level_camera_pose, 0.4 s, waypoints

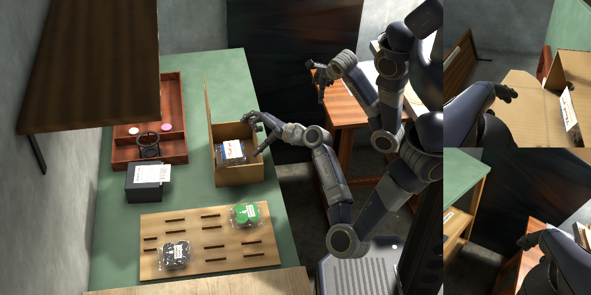R 305 1153 1509, -16 99 1, 0 -1 100, 96, tips 15 -12 123, 23 106 124, 6 106 125, -10 39 71, -22 38 63. L 44 1083 1195, -81 58 4, 23 37 -90, 96, tips 15 13 123, 24 -106 124, 6 -106 125, -10 -40 66, -21 -39 60. Base. Camera 1250, -3 69 73, 100 4 0
R576788627484599501500499600096t500500500i500500500m500500500r500500500l500500500 L511771549419558504523537410096t500500500i500500500m500500500r500500500l500500500 B500500500

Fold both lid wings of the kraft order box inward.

R573787628480598502497497600096r501500497l501500498 Li499500500
